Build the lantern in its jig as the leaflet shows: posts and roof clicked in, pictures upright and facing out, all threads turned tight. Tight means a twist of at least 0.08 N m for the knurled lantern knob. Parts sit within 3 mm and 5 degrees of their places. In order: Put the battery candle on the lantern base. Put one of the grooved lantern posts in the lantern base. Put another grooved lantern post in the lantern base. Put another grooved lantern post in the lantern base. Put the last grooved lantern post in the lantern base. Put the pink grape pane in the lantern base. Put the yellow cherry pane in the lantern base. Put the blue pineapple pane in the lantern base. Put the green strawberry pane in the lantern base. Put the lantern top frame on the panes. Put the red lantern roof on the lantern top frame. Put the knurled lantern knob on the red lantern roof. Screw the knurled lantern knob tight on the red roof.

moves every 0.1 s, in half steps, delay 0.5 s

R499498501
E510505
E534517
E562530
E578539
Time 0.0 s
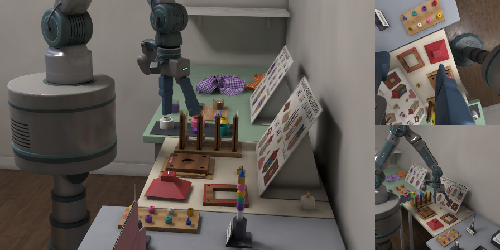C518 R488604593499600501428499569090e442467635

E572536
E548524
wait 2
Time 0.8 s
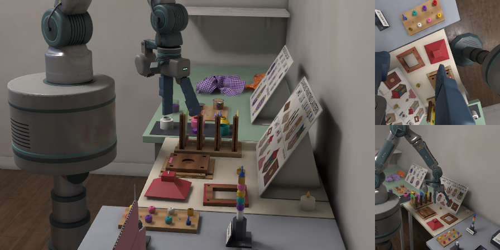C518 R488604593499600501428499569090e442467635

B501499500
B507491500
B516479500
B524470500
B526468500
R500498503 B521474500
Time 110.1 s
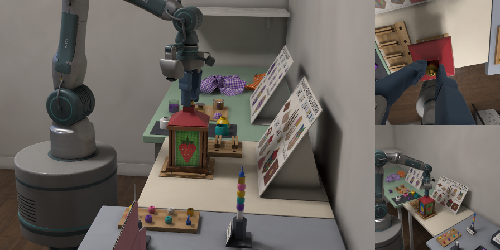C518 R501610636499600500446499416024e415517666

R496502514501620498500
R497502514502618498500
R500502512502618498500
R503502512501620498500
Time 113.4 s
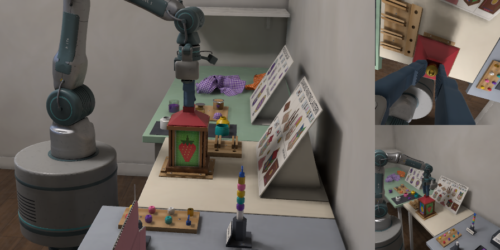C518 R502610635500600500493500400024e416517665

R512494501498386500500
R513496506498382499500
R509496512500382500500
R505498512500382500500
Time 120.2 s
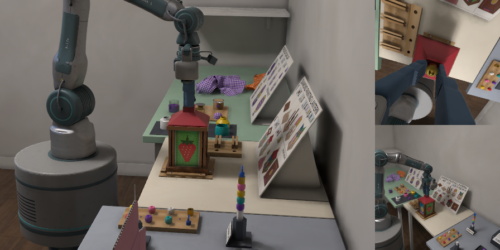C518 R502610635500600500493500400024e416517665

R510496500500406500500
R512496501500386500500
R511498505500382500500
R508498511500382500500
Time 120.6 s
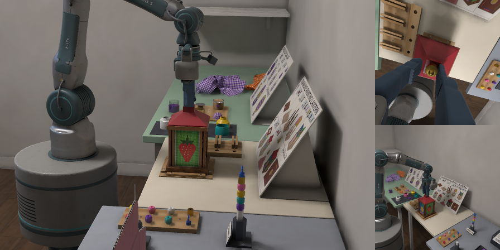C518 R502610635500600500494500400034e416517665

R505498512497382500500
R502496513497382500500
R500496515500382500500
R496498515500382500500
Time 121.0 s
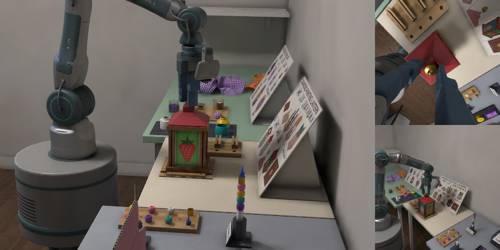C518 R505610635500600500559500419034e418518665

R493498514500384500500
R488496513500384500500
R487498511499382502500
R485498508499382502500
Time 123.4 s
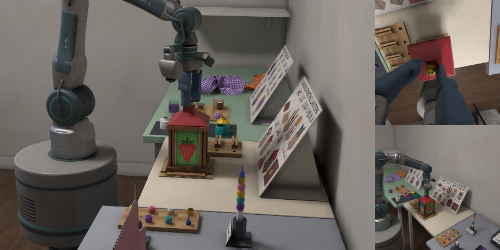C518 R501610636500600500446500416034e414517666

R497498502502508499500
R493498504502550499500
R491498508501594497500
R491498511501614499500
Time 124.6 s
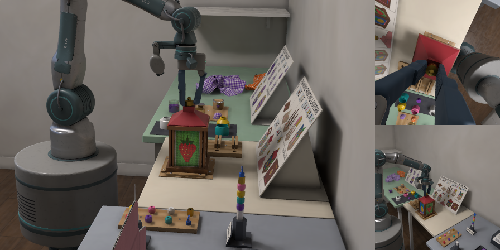C518 R499610639499600499401499514024e413517667

R510498502501618498500
R508498500500618498500
R508498498500618498500
R507498494500618498500
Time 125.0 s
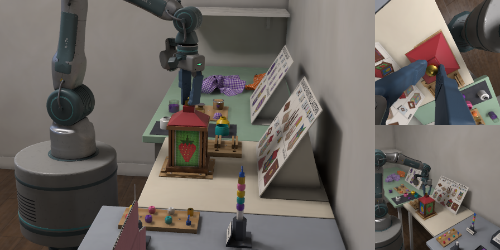C518 R501610641499600500448500586024e414517667

R507498492499618498500
R505498491500618497500
R501500488501618498500
R499500488501618498500
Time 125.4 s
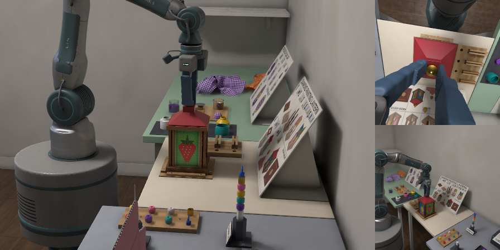C518 R503610641499600500534500594024e416517666

R496498489500618500500
R494498490500618500500
R491498490500618500500
R489498492500618500500
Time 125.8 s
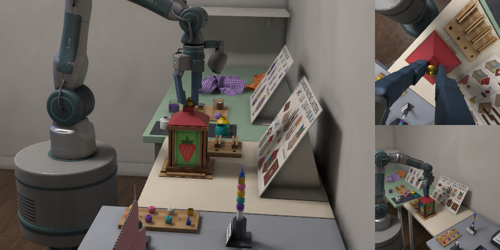C518 R505610639500600500594500533024e418517666

R488498494500618500500
R485500496501618498500
R486500497501610498500
R490500500500568500500
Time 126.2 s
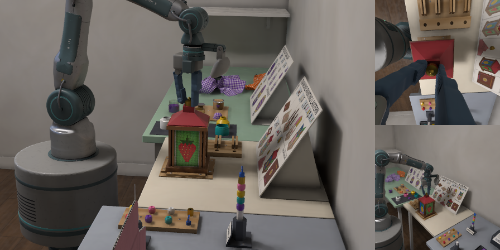C518 R505610637500600500585500448024e418518665

R494500502502524500500
R496500502502504500500
hold
R498500500502500500510
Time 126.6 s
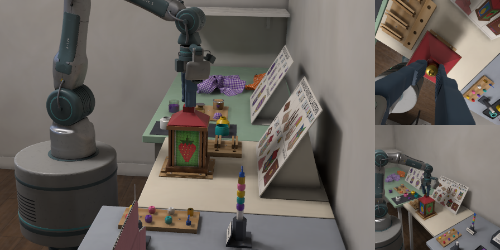C518 R503610635500600500514500401024e417517665

hold
hold
R496500502500498500500
R498498502500490500500
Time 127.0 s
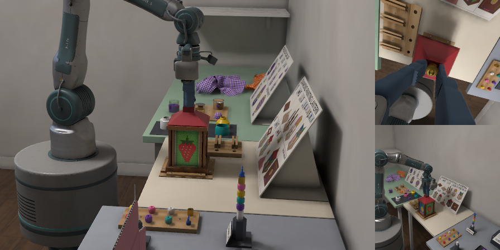C518 R502610635500600499493499400024e416517665

R504498500500452500500
R508498498500412500500
R512496501500392500500
R511496505500390500500
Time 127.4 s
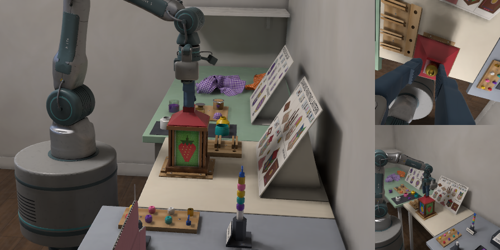C518 R502610635500600500493500400034e416517665

R509498509498390499500
R506498512498390499500
R503496513500390500500
R500496513500390500500
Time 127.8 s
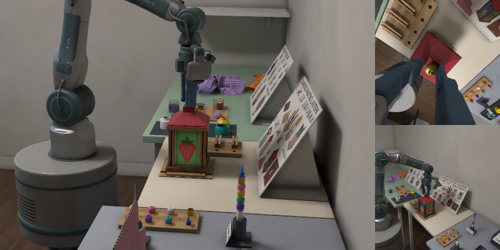C518 R504610635500600500537500407034e417517665

R497498513500390500500
R495498514500390500500
R492498513500390500500
R489498511500398500500
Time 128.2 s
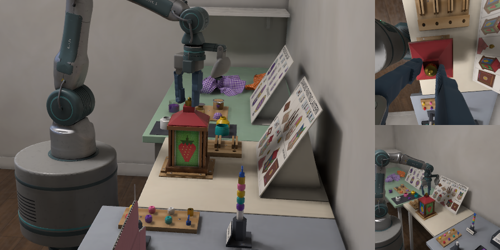C518 R506610637500600500593500464034e419518665

R490498505500436500500
R493500499500476500481
R495500497
hold
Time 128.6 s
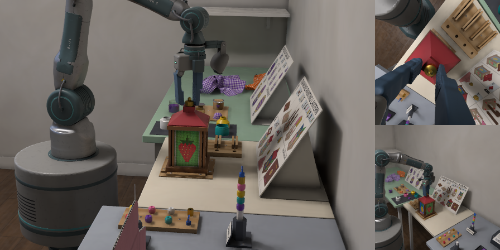C518 R506610640500600500589500545034e418518665

hold
hold
hold
hold
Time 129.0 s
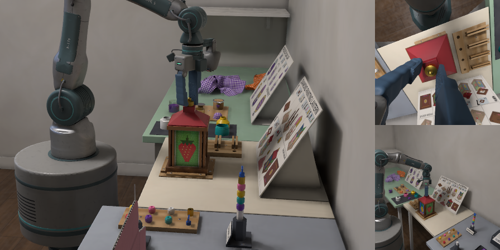C518 R505610641500600500565500576034e417517666

hold
R497500500500508500500
R499500496500548500500
R503500492500592500500
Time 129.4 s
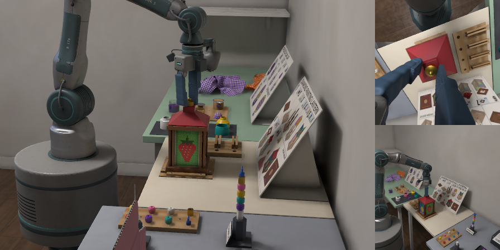C518 R505610641500600500565500576034e417517666

R503500490500612500500
R500500488500614500500
R498500487500614500500
R495500488500614500500
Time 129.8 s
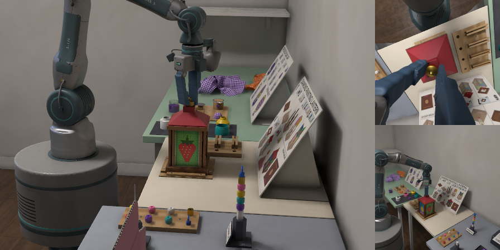C518 R505610641500600500570499572024e417517666

R492500489500614498500
R490500489499616498500
R488500491500616500500
R486500494500608500500
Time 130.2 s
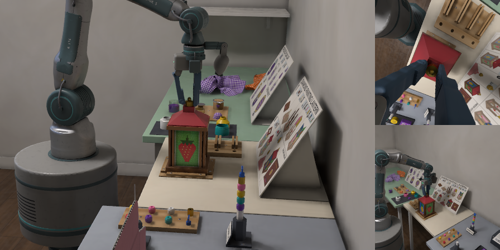C518 R505610638500600500600500498024e418518665

R491500499500570500500
R495504502
hold
hold
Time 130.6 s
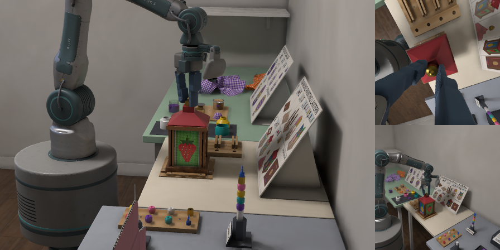C518 R504610636500600500564500423024e418518665

R498510501498500499519
hold
hold
hold
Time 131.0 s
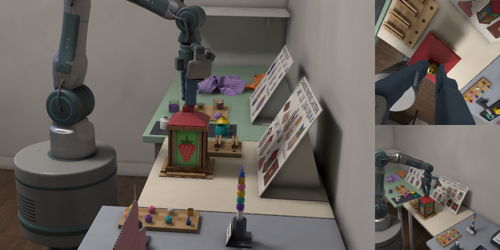C518 R503609635500600501528501404021e417517665

hold
hold
hold
hold
R498478499
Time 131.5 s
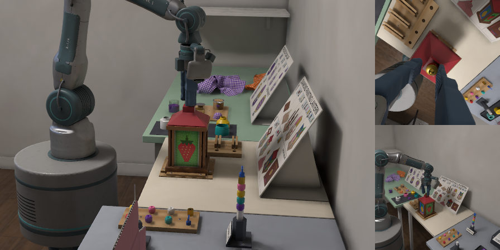C518 R503609635500600501528501404035e417517665

R499454498
R497432497
R497426497
R498434499
R498452499
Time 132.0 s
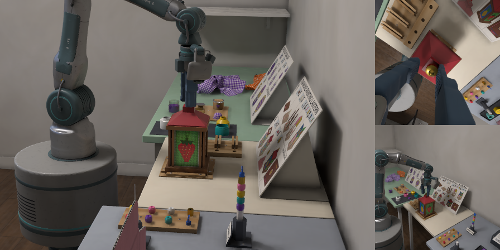C518 R503610635500600500528500404040e417517665

R498474499
R496490499
hold
hold
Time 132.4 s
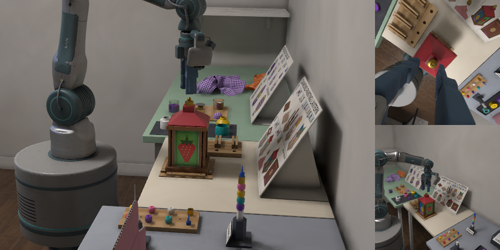C518 R503598635500600500528500404040e414517666

hold
hold
hold
hold
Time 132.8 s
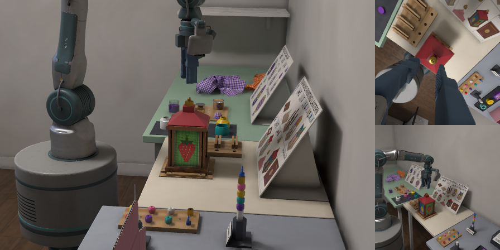C518 R504592635500600500528500404040e414517666

hold
hold
hold
hold
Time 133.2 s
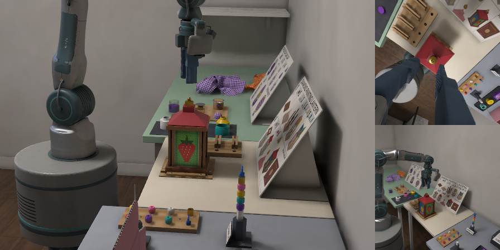C518 R503592635500600500528500404040e414517666

hold
hold
hold
hold
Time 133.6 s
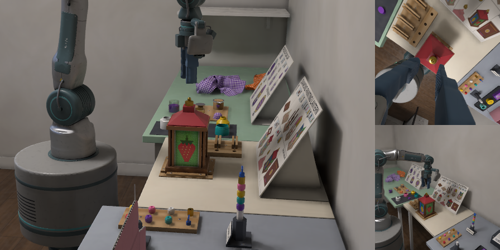C518 R503592635500600500528500404040e414517666

done
